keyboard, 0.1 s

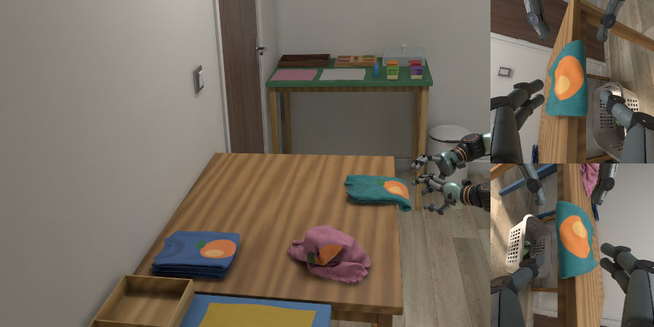R 535 834 1717, -87 28 -41, -34 -94 8, 78, tips 0 -48 145, 12 47 146, -12 47 147. L 512 836 1610, -62 29 73, 35 93 -8, 79, tips 0 48 145, 12 -48 147, -12 -47 147. Base. Camera 861, -3 39 92, 100 7 0

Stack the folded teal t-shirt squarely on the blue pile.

R> a5 f8 w1 L> a5 f8 w1
